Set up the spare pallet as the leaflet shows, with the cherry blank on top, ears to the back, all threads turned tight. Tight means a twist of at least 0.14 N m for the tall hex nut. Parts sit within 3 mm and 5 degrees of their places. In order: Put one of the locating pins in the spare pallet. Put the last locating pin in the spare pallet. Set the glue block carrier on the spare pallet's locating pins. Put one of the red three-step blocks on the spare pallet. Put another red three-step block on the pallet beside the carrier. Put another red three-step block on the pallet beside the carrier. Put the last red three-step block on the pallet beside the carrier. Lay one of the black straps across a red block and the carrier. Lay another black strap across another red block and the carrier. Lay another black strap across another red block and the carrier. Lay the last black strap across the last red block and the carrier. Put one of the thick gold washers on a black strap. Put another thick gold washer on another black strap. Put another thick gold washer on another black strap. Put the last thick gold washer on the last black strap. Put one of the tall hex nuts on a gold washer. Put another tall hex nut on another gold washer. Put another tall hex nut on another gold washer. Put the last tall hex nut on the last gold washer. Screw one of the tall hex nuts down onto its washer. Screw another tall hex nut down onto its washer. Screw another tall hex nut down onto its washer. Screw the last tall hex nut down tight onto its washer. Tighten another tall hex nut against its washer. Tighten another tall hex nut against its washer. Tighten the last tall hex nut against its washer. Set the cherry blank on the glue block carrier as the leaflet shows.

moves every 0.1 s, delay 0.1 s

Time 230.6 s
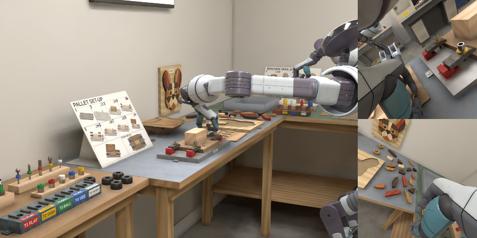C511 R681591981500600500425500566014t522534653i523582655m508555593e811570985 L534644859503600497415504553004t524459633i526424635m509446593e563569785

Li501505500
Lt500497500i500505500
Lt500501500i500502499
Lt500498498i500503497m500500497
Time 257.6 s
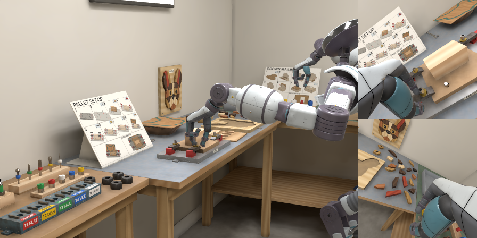C511 R681591981500600500425500566014t522534653i523582655m508555593e811570985 L519629760499600500590501457011t520463653i523417655m509445593e638594691

L494500525i502511499e482495507
L477499520i501509499e471494512
L475500505i500502500
L484502488i499499500
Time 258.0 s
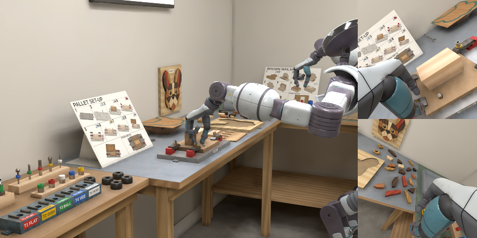C511 R682591981500600500425500566014t522534653i523582655m508555593e811570985 L517628769500600500590500457009t521463653i524422655m509445593e631592693

L490501479
L492500476t494499499
L506501474t492496499i500499500e517507493
L521502477t491491498e528511489
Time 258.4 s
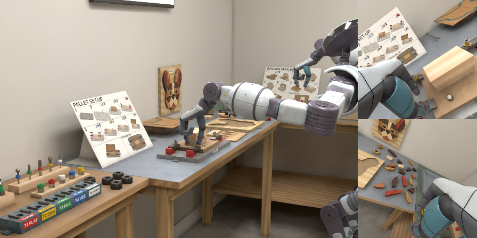C511 R682591982500600500425500566014t522534653i523582655m508555593e811570985 L512629764500600500590500457017t528471655i523421655m509445593e630591694

L524501494t497497500e521507492
L516499512t499499500e506503498
L511499521
L509501525
